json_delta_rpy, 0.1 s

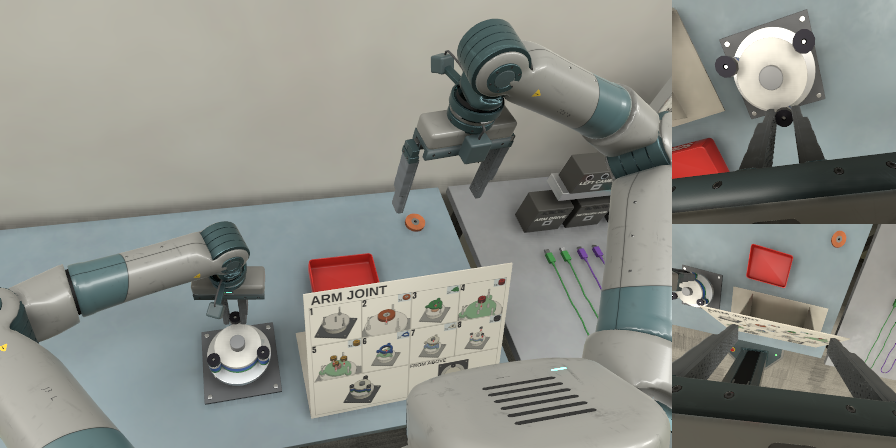R 487 -190 470, 0 0 -100, 0 -100 0, 128. L 534 154 110, 0 0 -100, 24 97 0, 23. Base. Camera 59 170 1079, 54 -24 -80, -29 -95 9

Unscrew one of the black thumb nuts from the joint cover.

{"left": {"rotation": {"roll": 0.0, "pitch": 0.0, "yaw": 12.1}, "grip": 0.00}}
